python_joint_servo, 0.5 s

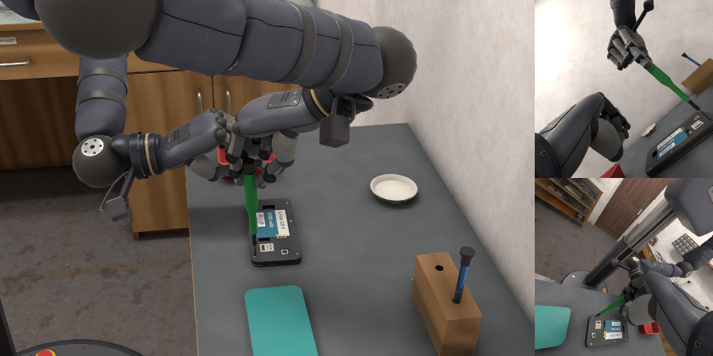R joints 69 29 -97 65 119 -95 -135, 446 -163 1014, -15 13 -98, -96 23 17, 0, tips 14 44 122, 17 68 127, 7 45 63, -10 43 56, -21 37 54. L joints 16 1 -87 67 -80 -90 104, 438 -46 961, 85 20 -49, -51 5 -86, 0, tips 21 -44 81, 17 -48 124, 6 -44 74, -10 -40 66, -23 -38 60. Torso joints 921. Base. Camera 509 -868 1489, -6 83 -56, 100 7 -1
right.servo_j([1.207, 0.499, -1.697, 1.138, 2.080, -1.652, -2.353])
right.gripper.move(0.000)
right.move_thumb(0.014, 0.044, 0.122)
right.move_index(0.017, 0.068, 0.127)
right.move_middle(0.007, 0.045, 0.063)
right.move_ring(-0.010, 0.043, 0.056)
right.move_little(-0.021, 0.037, 0.054)
left.servo_j([0.281, 0.011, -1.510, 1.164, -1.397, -1.573, 1.807])
left.gripper.move(0.000)
left.move_thumb(0.021, -0.044, 0.081)
left.move_index(0.017, -0.048, 0.124)
left.move_middle(0.006, -0.044, 0.074)
left.move_ring(-0.010, -0.040, 0.066)
left.move_little(-0.023, -0.038, 0.060)
torso.move(0.921)
base.move(0.000, 0.000, 0.000)

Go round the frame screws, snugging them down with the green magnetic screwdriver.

right.servo_j([1.195, 0.509, -1.692, 1.135, 2.084, -1.633, -2.342])
right.move_thumb(0.018, 0.059, 0.116)
right.move_index(0.018, 0.055, 0.124)
right.move_middle(0.007, 0.045, 0.062)
right.move_ring(-0.011, 0.042, 0.056)
right.move_little(-0.020, 0.037, 0.054)
left.servo_j([0.282, 0.010, -1.510, 1.162, -1.396, -1.571, 1.807])
left.move_index(0.017, -0.048, 0.125)
left.move_middle(0.006, -0.044, 0.075)
